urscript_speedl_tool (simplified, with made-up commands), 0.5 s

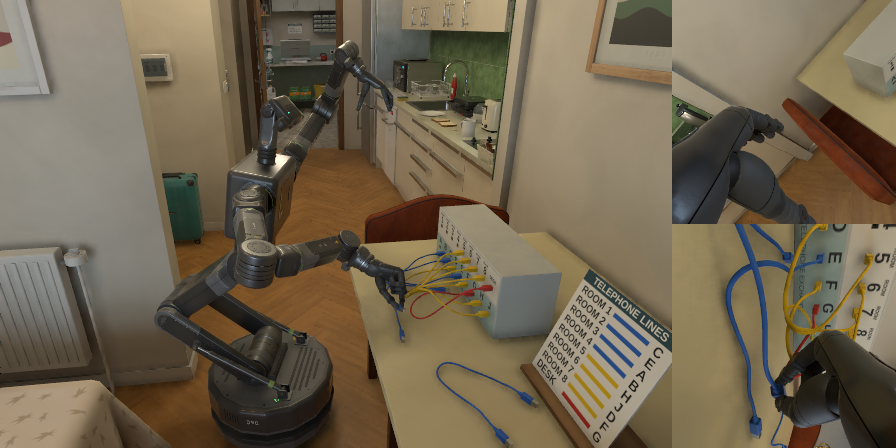R 160 720 1069, 25 65 -71, 94 0 33, 0, tips 8 38 124, 17 56 126, 6 44 64, -10 41 57, -21 41 52. L 139 291 1748, 0 100 0, -99 0 15, 96, tips 15 12 123, 21 -106 124, 4 -106 125, -13 -107 122, -28 -104 102. Base. Camera 1557, -1 40 92, 100 2 0

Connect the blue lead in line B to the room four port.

right: speedl(in_tool([-0.106, 0.019, -0.174, 0.00, -0.06, -0.75]), a=5)
right: rq_move(255)
right: set_thumb([0.000, 0.000, 0.000])
right: set_index([0.000, 0.000, 0.000])
right: set_middle([0.000, 0.000, 0.000])
right: set_ring([0.000, 0.000, 0.000])
right: set_little([0.000, 0.000, 0.000])
left: speedl(in_tool([0.000, 0.000, 0.000, 0.00, 0.00, 0.00]), a=5)
left: rq_move(0)
left: set_thumb([0.000, 0.000, 0.000])
left: set_index([0.000, 0.000, 0.000])
left: set_middle([0.000, 0.000, 0.000])
left: set_ring([0.000, 0.000, 0.000])
left: set_little([0.000, 0.000, 0.000])
set_base([0.000, 0.000, 0.000])
